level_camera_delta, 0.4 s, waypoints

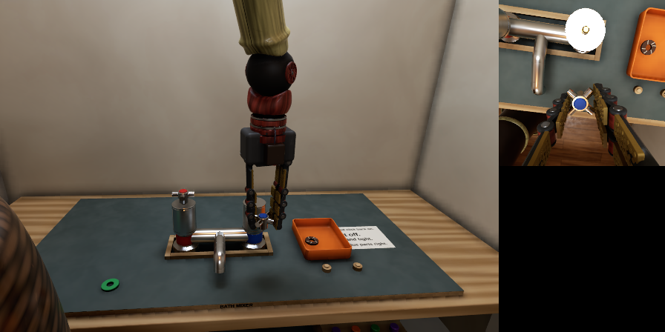R 37 303 536, 1 100 1, 96 -1 27, 35. Base. Camera 448, 1 34 94, 100 -3 0

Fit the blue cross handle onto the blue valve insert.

R494429535499465500465 B500500500
